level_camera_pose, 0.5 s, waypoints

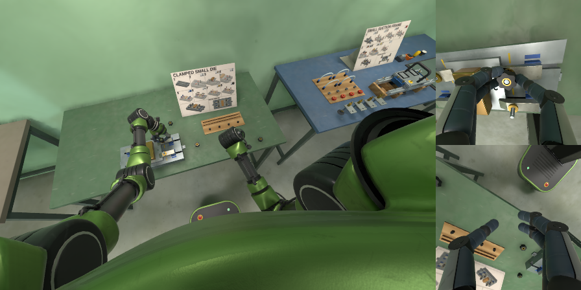R 91 784 357, 0 100 0, -58 0 -82, 32, tips 0 -25 145, 12 24 146, -12 24 146. L -350 865 453, -14 99 -1, 99 14 8, 21, tips 0 20 145, 12 -16 146, -12 -20 147. Base. Camera 957, 0 90 43, 100 0 0
R523696339500600500442500418032t500500500i500500500m500500500 L413716363486599499599514508021t500500500i500500500m500500500 B500500500

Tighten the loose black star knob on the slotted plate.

Rt500501500i500501500 L413716362494599512541513410006t500493498i500505498m500508498
